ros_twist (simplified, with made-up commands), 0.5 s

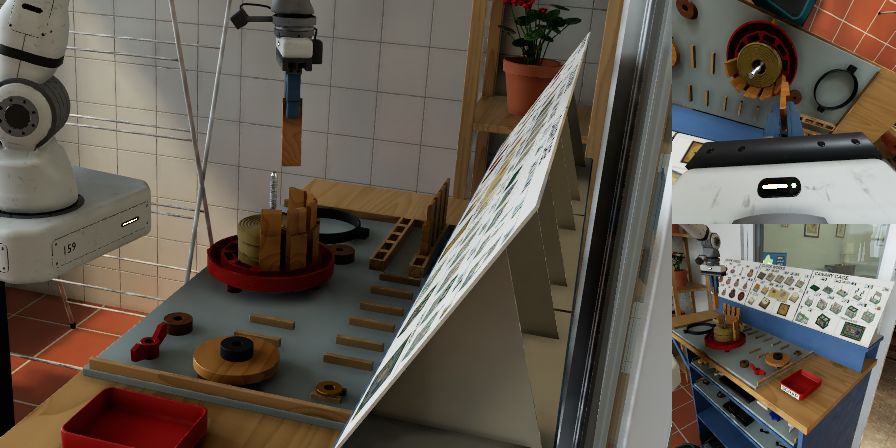R 439 196 288, 2 1 -100, -56 83 0, 7. Base. Camera 1110 -1098 604, -39 86 -33, 90 43 6

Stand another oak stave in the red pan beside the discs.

twist: {linear: {x: -0.033, y: -0.015, z: -0.170}, angular: {x: 0.00, y: 0.00, z: -0.19}}
gripper: {position: 0.000}
cmd_vel: {linear: {x: 0.000, y: 0.000}, angular: {z: 0.000}}
